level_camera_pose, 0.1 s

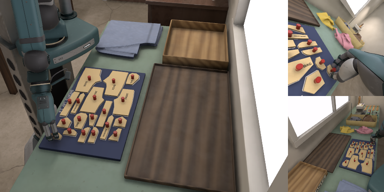R -294 705 599, -1 100 -3, 20 -3 -98, 15, tips 15 33 125, 24 63 126, 7 62 125. Base. Camera 738, 0 67 74, 100 0 0
R426676400499600497520497402015t500500500i500500500m500500500 B500500500

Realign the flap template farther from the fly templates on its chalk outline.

R426676400499600497520497402019t500498500i500502500m500502500
